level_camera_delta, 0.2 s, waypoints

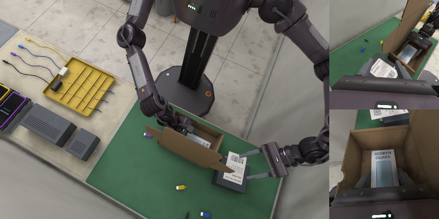R 164 883 205, 59 75 -31, -46 0 -89, 75. L 332 732 83, -73 66 -16, -21 0 98, 65. Base. Camera 910, 5 93 37, 100 -5 0

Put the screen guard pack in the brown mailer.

R500500500500500500511 L500500500 B500500500
